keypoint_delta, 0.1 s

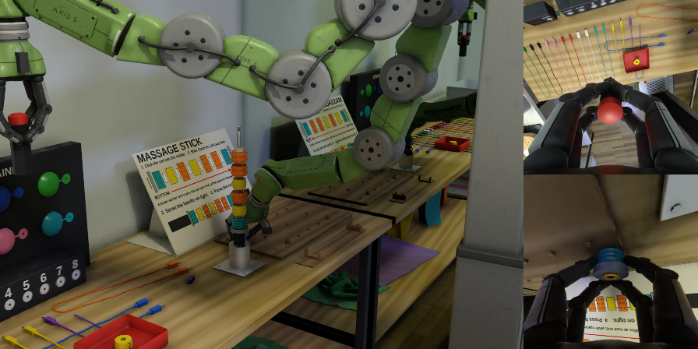R -64 656 1673, -37 79 49, -80 0 -60, 35, tips 18 -25 147, 18 26 147, -18 6 147, -18 -7 147. L -392 225 1008, 0 100 1, 74 0 67, 0, tips 18 7 146, 18 -7 146, -18 -9 145, -18 6 145. Base. Camera 1414, 0 28 96, 100 0 0

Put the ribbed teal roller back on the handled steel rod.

R500500500486500490514500510t500509497i500487496m500490494r500510494 L500500500t499490495i506515492m506514493r504485492 B500500500
